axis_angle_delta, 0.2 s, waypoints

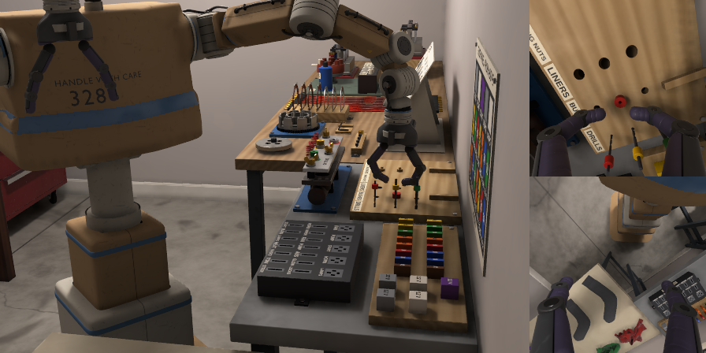R 279 -152 1175, 0 0 -100, 0 100 0, 126, tips 0 -74 146, 0 74 147. L 378 534 891, -1 -1 -100, 92 38 -1, 30, tips 0 24 130, 0 -23 131. Base. Camera 1426 -536 1403, -79 53 -31, 57 82 -3

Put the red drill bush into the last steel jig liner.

right position: 0.0 -0.1 0.0; rotation: 0.66 0.04 0.75 0.1; thumb: 0.0 0.0 0.0; index: 0.0 0.0 0.0
left position: 0.2 0.1 -1.1; rotation: 0.41 -0.74 -0.53 0.6; gripper: 3.1; thumb: 0.0 0.1 0.0; index: 0.0 0.0 0.0
base: 0.0 0.0 0.0
